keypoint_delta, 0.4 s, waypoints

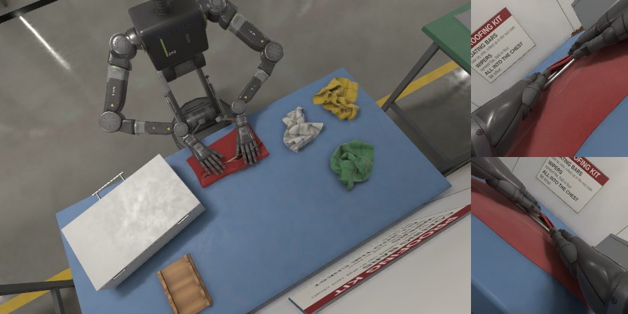R -187 1210 469, 31 90 -31, 62 -44 -66, 29, tips 55 104 74, 27 143 97, 5 154 102, -17 145 97, -40 124 84. L -31 1206 517, 9 90 -43, -21 44 87, 30, tips 55 -104 75, 27 -144 97, 4 -153 102, -17 -144 98, -40 -123 85. Base. Camera 2019, -6 92 38, 100 6 0

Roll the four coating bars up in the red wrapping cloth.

R499506499503498496497502502t500500500i500500500m500498502r499495504l500500500 L493505512501499498499503505t500500500i500500500m500501501r500500500l500500500 B500500500
